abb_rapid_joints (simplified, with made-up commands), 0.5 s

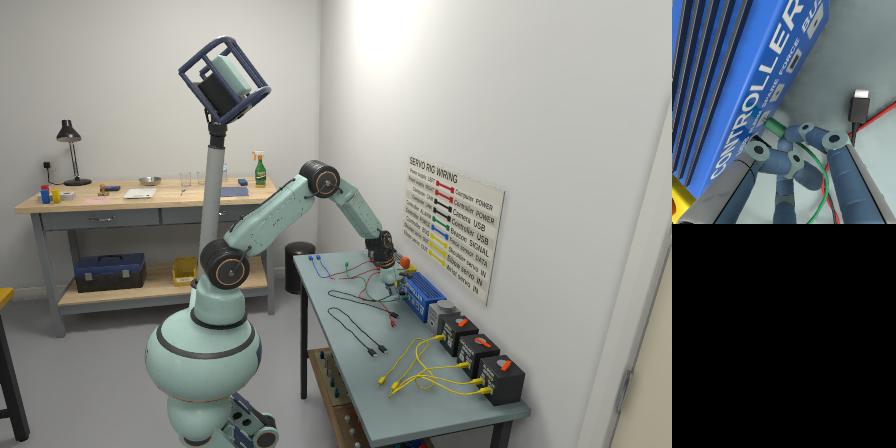R joints -15 39 94 -30 18 -137, 599 139 42, 41 -2 -91, -91 1 -41, 16, tips 0 28 103, 7 6 143, -8 6 143. Torso joints 266. Base. Camera -16 -1162 795, 25 92 -32, 97 -25 3
MoveAbsJ [-15.2,39.0,94.2,-30.3,17.9,-137.3], v10, fine, tool0;
g_MoveTo 15.9;
Set_thumb [0.0,28.4,102.6];
Set_index [7.2,6.0,143.3];
Set_middle [-7.9,6.2,143.4];
Set_torso [265.7];
Set_base [0.0,0.0,0.0];

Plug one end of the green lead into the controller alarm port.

MoveAbsJ [-15.1,39.6,92.7,-29.8,18.2,-138.0], v20, fine, tool0;
g_MoveTo 15.0;
Set_thumb [0.0,28.3,102.7];
Set_index [-8.2,-3.4,132.4];
Set_middle [8.2,-4.2,131.5];
Set_base [0.0,0.1,0.0];
